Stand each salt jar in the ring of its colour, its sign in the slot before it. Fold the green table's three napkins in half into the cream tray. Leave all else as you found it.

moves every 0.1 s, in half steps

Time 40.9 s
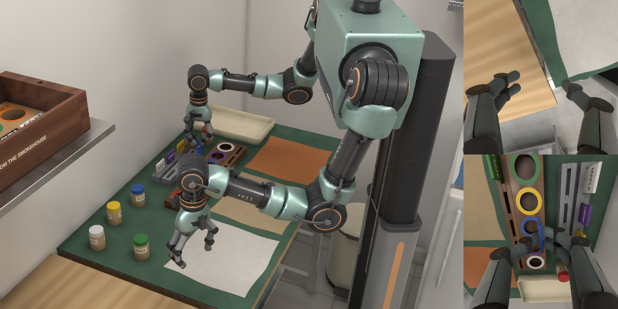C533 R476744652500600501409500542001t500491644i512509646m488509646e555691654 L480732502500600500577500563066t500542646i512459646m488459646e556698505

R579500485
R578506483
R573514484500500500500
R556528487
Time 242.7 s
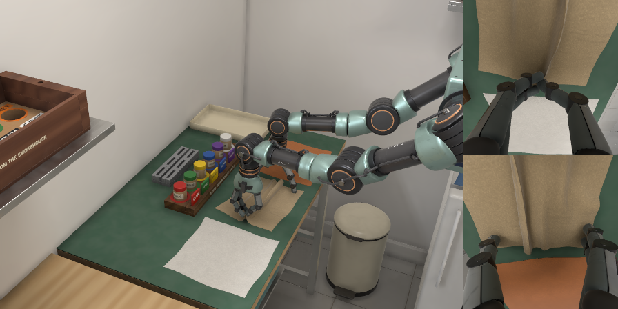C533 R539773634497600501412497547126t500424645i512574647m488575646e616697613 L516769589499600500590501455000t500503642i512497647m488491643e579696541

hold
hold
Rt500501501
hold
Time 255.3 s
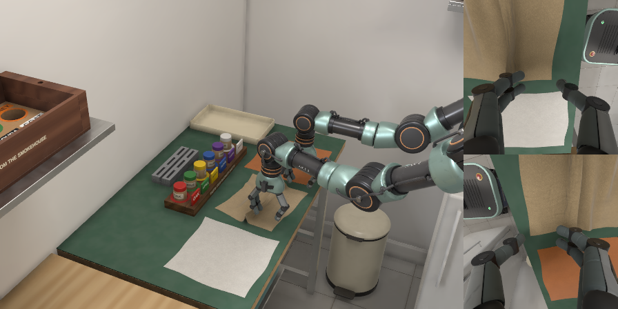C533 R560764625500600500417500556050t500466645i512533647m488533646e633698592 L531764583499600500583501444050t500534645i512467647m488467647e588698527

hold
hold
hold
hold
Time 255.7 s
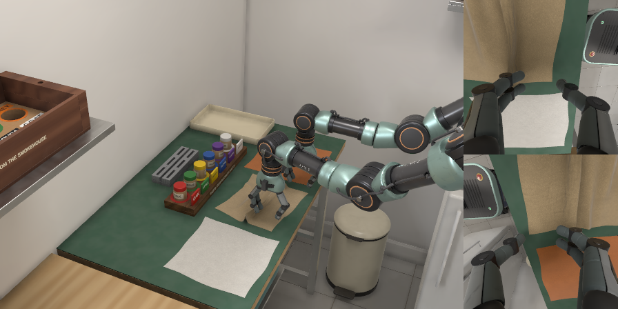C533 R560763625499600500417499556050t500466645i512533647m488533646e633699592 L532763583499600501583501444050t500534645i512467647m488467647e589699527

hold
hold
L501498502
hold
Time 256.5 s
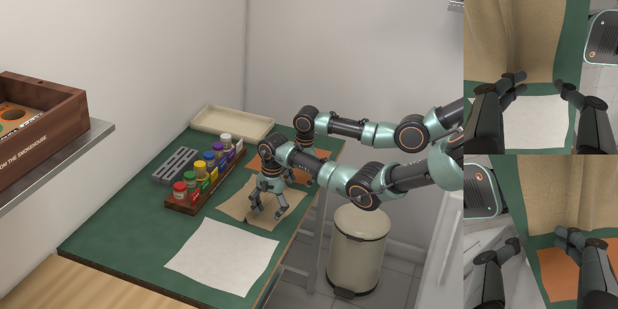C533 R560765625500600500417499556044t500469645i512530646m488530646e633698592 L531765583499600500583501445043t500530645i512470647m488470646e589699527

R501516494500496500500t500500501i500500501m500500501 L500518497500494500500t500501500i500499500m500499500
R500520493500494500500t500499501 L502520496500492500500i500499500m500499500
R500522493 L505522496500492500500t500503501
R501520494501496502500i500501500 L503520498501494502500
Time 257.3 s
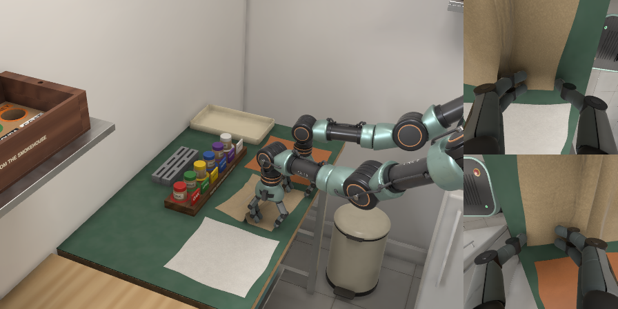C533 R559772623500600501414499551044t500469646i512530647m488530647e632697593 L531772583499600500587501451044t500531646i512470647m488470646e587698527

hold
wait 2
R503500498 L503498498
R503502498 L503502498
R502504499 L503506498
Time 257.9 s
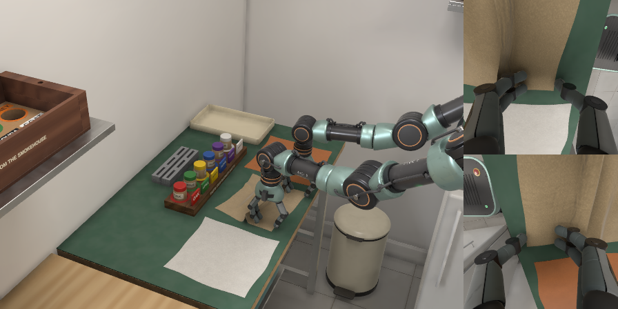C533 R559773623500600501414499551044t500469646i512530647m488530647e632697593 L531773583499600500587501451044t500531646i512470647m488470646e587698527

R503506500 L502506499
R504508499 L502508499
R504508499m500501500
hold
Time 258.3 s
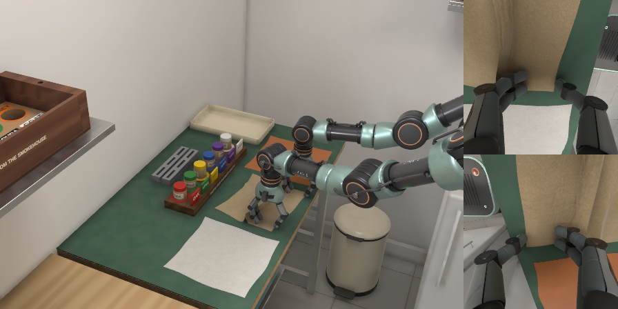C533 R559773623499600501414499551043t500469646i512530647m488530647e631696594 L531773583499600500587501451044t500531645i512470646m488471646e586696527

Rt500499500
Ri500501500 Lm500499501
hold
hold
R504508499 Lm500498501
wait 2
Rt500504500i500496500m500496500 Lt500495500i500504500m500504500
Rt500505500 Lm500505500
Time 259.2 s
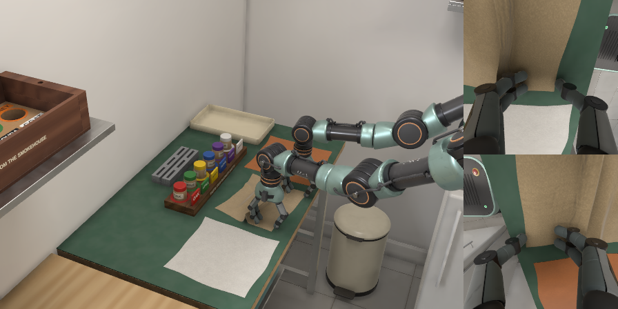C533 R559773623499600501414499551043t500469645i512529646m488529646e631696594 L531773583499600500587501451043t500532646i512472646m488472647e586696527

Ri500496500m500495500 Li500505500
Rt500505500i500495500 Lt500494500i500505500m500505500
Rt500505500i500495500m500495500 Li500505501m500505500
Rt500503500i500496500m500499500 Lt500494499i500505500m500506499
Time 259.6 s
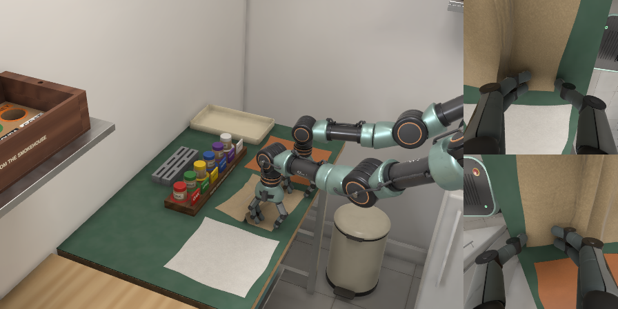C533 R559773623499600501414499551039t500470646i512523646m488529647e631696594 L531773583499600500587501451038t500530646i512478647m488472647e586696527

R503506500t500501500i500495500 Lt500493499i500505500m500506499
Ri500496500 L502508496i500506500m500506500
Ri500496500 Lt500494500m500505500
Ri500495500 Lt500494500i500506500m500505500
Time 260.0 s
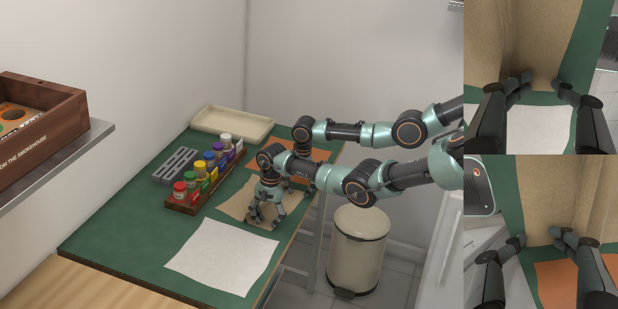C533 R559773623500600501414499551037t500469646i512520647m488528647e631696594 L531773583499600501587502451028t500525646i512481647m488479647e586697527

Lt500495500i500501500m500505500
Ri500495500 L506508495t500494499m500505500
Ri500494500 Lt500494499m500505500
Rt500503499i500498499m500499500 Lm500505500
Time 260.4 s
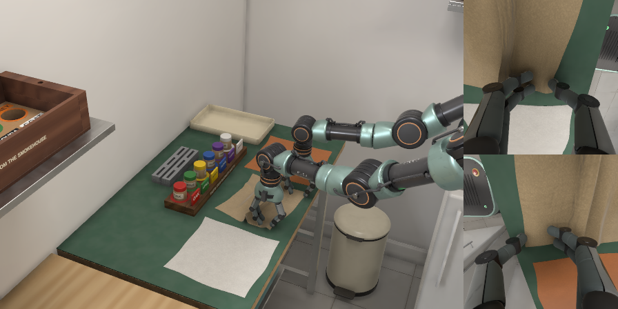C533 R559773623499600501414499551036t500469646i512518647m488528647e631696594 L531773583499600501587502451020t500519645i512480647m488484647e586697527

Rt500510498i500493498m500493499 Lt500495500m500505500
Rt500518495i500488496m500487497 L506510495t500496500m500505500
Rt500523492i500484494m500482495 Lt500496500m500501500
R506506495t500518493i500486494m500482495 L508508494t500495500
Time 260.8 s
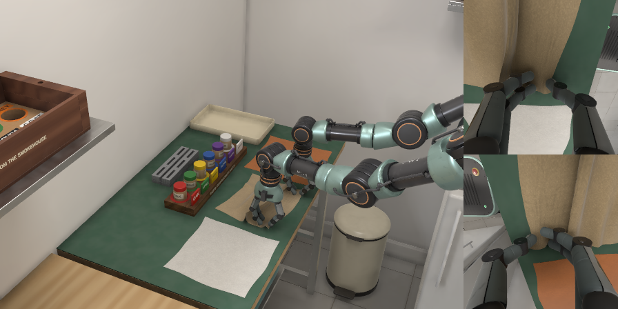C533 R559773623499600501414499551004t500489640i512505642m488516644e631696594 L531773583498600501587502451016t500516646i512481647m488485647e586697527

Rt500512496i500489497m500486497
R502502499i500493499m500491498 Lt500494500m500501500
R503504500t500506499i500492498m500493498 Lt500494500
R503506500t500507498i500492497m500493498 Lt500494499
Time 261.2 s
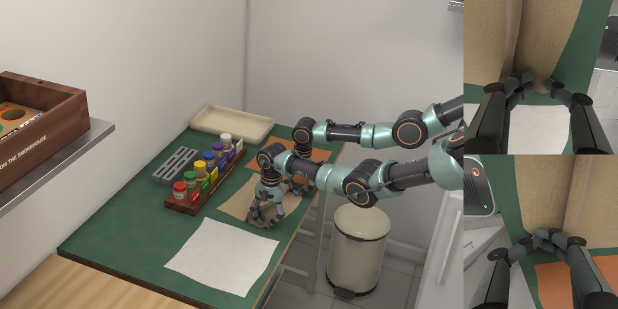C533 R559774623499600501414499551000t500495639i512500642m488507642e631696594 L531773583499600500587501451013t500513646i512481647m488484647e586697527

Rt500507498i500492497m500494499 Lt500493499
R503506500i500491497m500494499 L502508496t500493499
R503508500t500507498 Lt500494499
Rt500508497i500490496m500494498 Lt500494499
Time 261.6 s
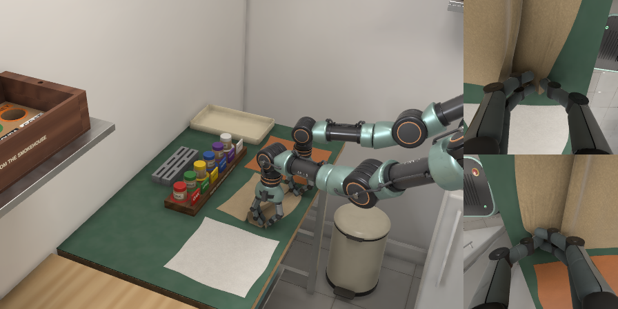C533 R559774623499600501414499551000t500496640i512498643m488504642e631695594 L531773583499600501587501451007t500507646i512481647m488484647e586697527

R504508499 Lt500495500
Rt500509496i500490496m500494498 L503508498t500495500
R504508499 Lt500494497i500507498m500507498
R504506499 Lt500486492i500514495m500514495
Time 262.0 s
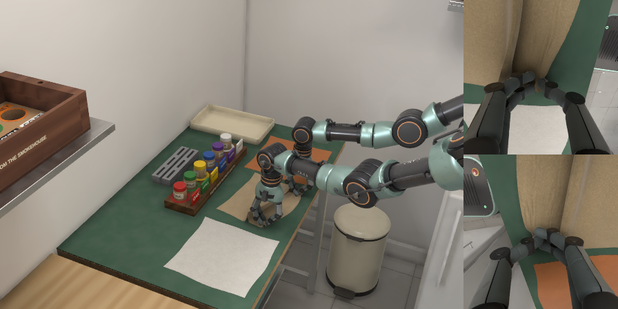C533 R559774623499600501414499551000t500496640i512498643m488502642e631695594 L531773583499600501587502451000t500501644i512485646m488486647e586697527

Rt500509496i500489495m500495498 Lt500481487i500518493m500519492
R506508498m500495498 L504508495t500484490
R506508498t500510496 Lm500515494
Rm500495498 Lt500485491
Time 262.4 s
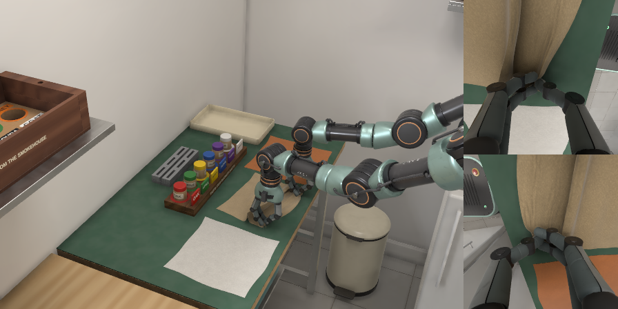C533 R559774623499600501414499551000t500496641i512498643m488501642e631696594 L531773583498600501587502451000t500499643i512487645m488488645e586697527

R504506499i500489495 L505508496
Rt500510495m500495498 L505510496
Ri500488495
hold
R506508498t500511495
R506508498i500488494
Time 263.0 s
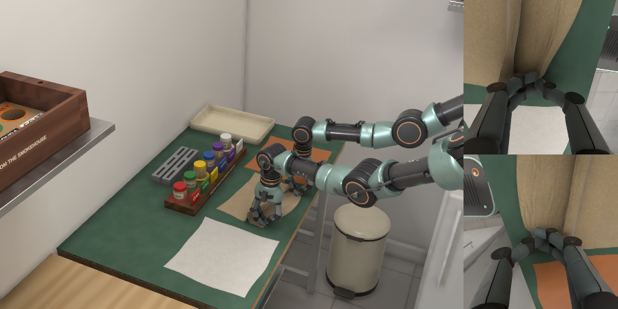C533 R559773623499600501414499551000t500496641i512497644m488501642e631696594 L531773583498600501587502451000t500499643i512487645m488489645e586696527

Rm500494497 L506508495
hold
Ri500487494
hold
Rt500512494 L506510495
R506508498
R506506498
hold
R506508498m500494497
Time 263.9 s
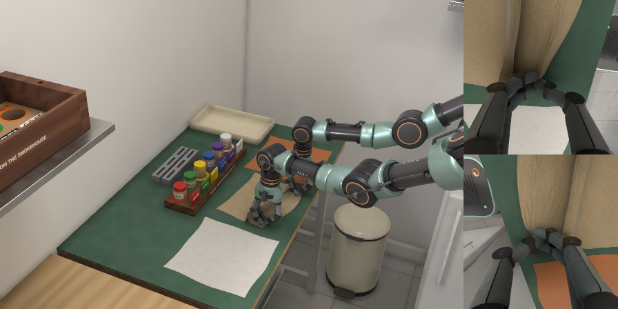C533 R559773623499600501414499551000t500497642i512497644m488500642e631696594 L531773583498600501587502451000t500499643i512487645m488488645e586697527

hold
L506508495
hold
hold
L506510495
hold
hold
hold
L506508495
hold
hold
R506506498 L506510495
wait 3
R506504498 L506506495
R506500498 L506502495
R504494499m500493497 L505496496
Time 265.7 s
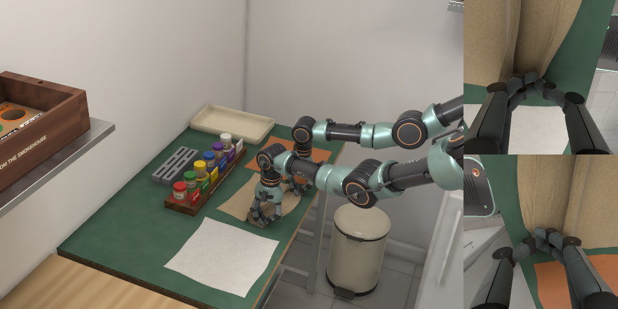C533 R559773623499600501414499551000t500497642i512497645m488501642e631696594 L531773583498600501587502451000t500499643i512487645m488488645e586697527

R504488499 L505490496
R503482498 L505484496
R503478498 L503478498
R502478499t500512494 L502476499
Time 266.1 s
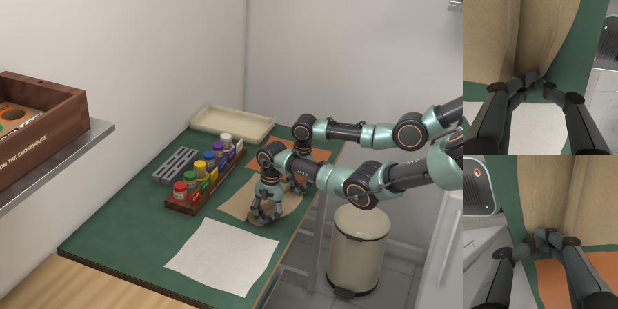C533 R559771623499600501414499551000t500497642i512497645m488500643e632697592 L531771583499600500587501451000t500499643i512488645m488489645e587698527

R502478499 L502478499
hold
R502494499t500513493 L502494499
Rm500492497
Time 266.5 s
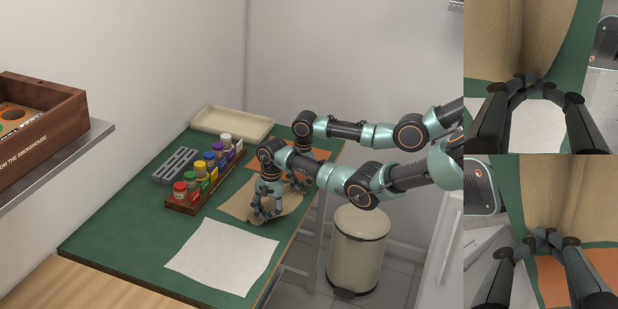C533 R559768623500600501414499551000t500498642i512497645m488500643e632698592 L531768583499600500587501451000t500499643i512488645m488489645e588698527

Ri500491493
Rm500492496
Rt500511493i500491493m500493496
R505498496t500501497i500501498m500502499
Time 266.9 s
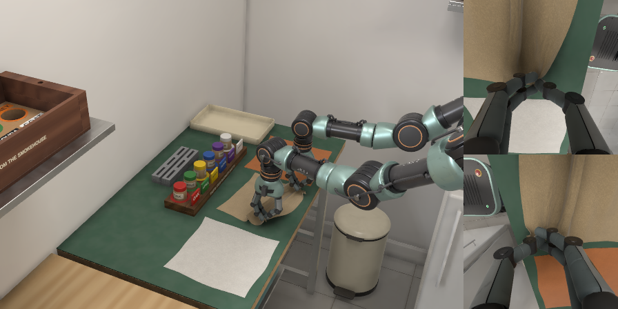C533 R559768623500600501414499551000t500498642i512499644m488500643e632697592 L531768583499600500587501451000t500499643i512488645m488489645e588698527

Rt500485502i500514501m500516502
R508496494t500479503i500520502m500521503
R509496496t500478505i500518503m500519504
R512498493i500515502m500512502
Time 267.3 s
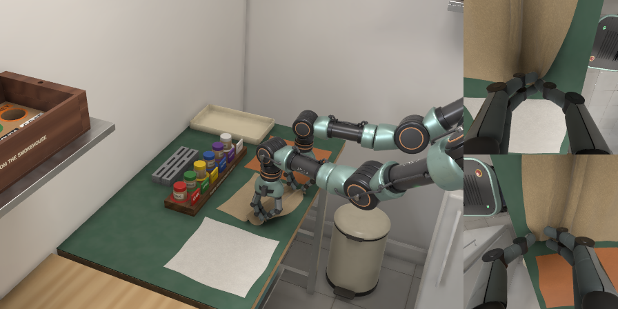C533 R560768623499600501414499551020t500480644i512515646m488518646e633699591 L531768583499600500587501451000t500499643i512488645m488489645e588698527

R511498491t500495501
R510498493m500502500
R508498494i500502500
hold
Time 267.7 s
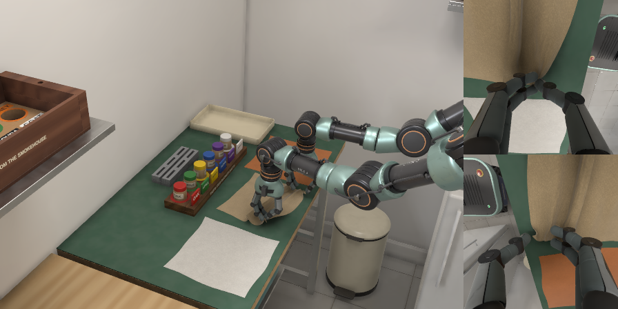C533 R561768621500600501414499551031t500475645i512524647m488523647e635701589 L531768583499600500587501451000t500499643i512488645m488489645e588698527

Rt500501500i500499500
hold
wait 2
R498498501t500496500i500504500m500504500
R495500504
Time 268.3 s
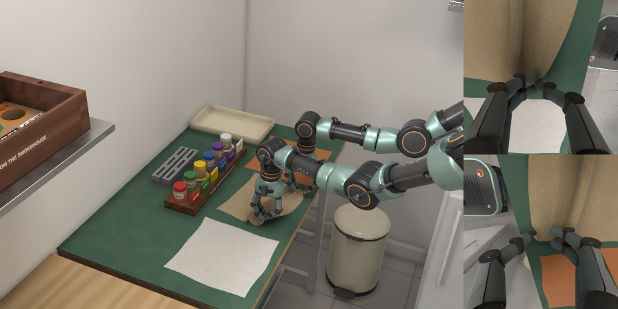C533 R561768621500600501414499551030t500476645i512523647m488523647e634700589 L531768583499600500587501451000t500499643i512488645m488489645e588698527

R493504508m500503500
R492508509
R493510508498500501500
R495512506
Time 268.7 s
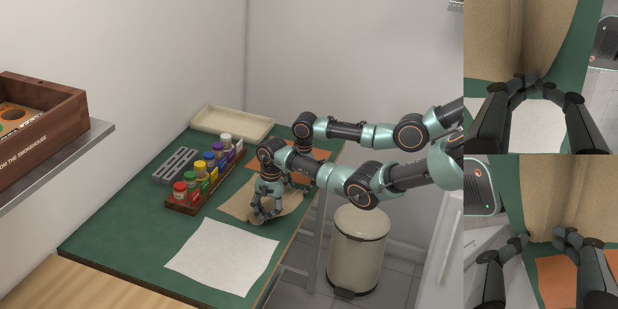C533 R559769623500600501414499551038t500472645i512527647m488527647e632697592 L531768583499600500587501451000t500499643i512488645m488489645e588698527

R498512501
R500508500
hold
hold
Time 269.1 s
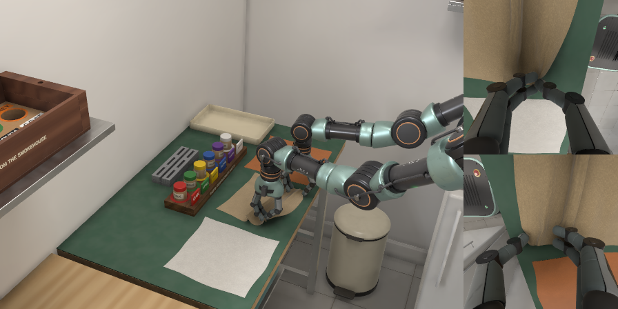C533 R558772624499600500414499551038t500472645i512527647m488527647e631696594 L531768583499600500587501451000t500499643i512488645m488489645e588698527

R503498498
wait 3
R503500498
R503502498
R503506498
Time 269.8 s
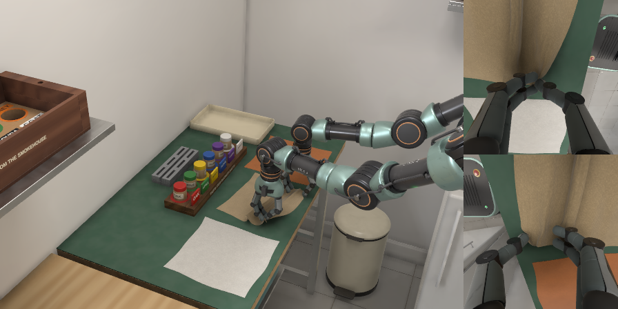C533 R558773624499600500414499551038t500472645i512527647m488527647e631696594 L531768583499600500587501451000t500499643i512488645m488489645e588698527

R502506499
R503510498
hold
R506508498i500502500
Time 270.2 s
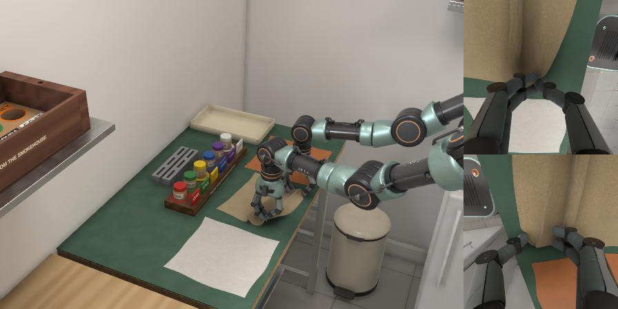C533 R558773624499600500414499551037t500472645i512526646m488526646e630695595 L531768583499600500587501451000t500499643i512488645m488489645e588698527

hold
Rm500502501
Rt500501501i500502501
hold
Ri500502501m500503501
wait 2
Rt500506500i500495500m500496500
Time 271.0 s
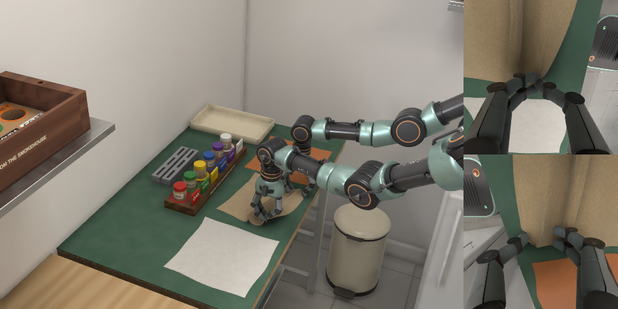C533 R558773624499600500414499551037t500472646i512527647m488526646e630695595 L531768583499600500587501451000t500499643i512488645m488489645e587698527

R504508499
R504506499i500495500m500495500
Rt500507499i500494500m500495500
Rt500507499i500495500m500495500
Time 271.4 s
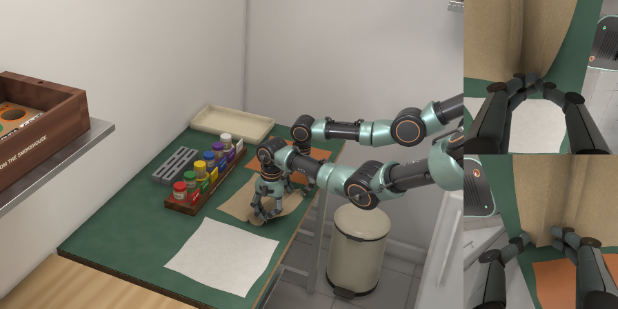C533 R558773624499600500414499551031t500475646i512522647m488524647e630695595 L531768583499600500587501451000t500499643i512488645m488489645e587698527

Rt500507499i500495500m500494500
R508504497t500506500i500494500m500495500
R509506496t500505500i500494500m500495500
Rt500505500i500494500m500494500
